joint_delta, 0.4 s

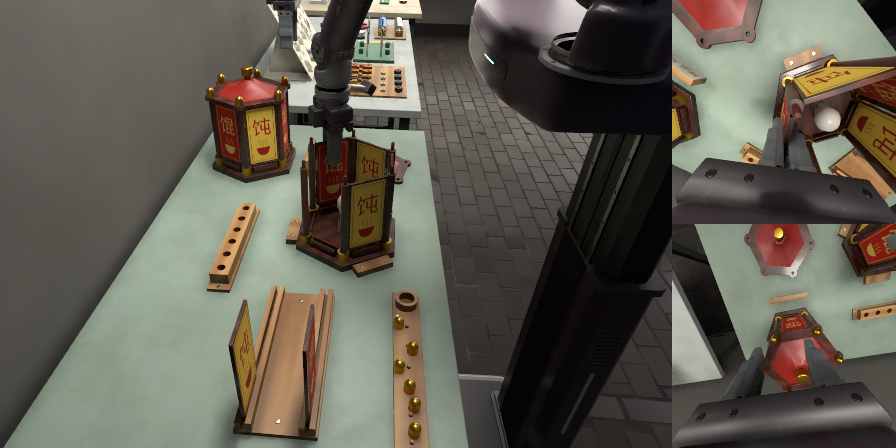R joints 29 53 12 71 0 43 -28, 497 -437 318, 1 0 -100, 3 100 0, 55. L joints -49 76 10 64 0 30 75, 377 -173 155, 0 0 -100, -45 89 0, 9. Torso joints 982. Base. Camera 324 734 646, 4 -80 -59, -100 -6 1

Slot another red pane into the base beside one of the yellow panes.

R500501500499500501500500 L500512497488500504485497 B500500500
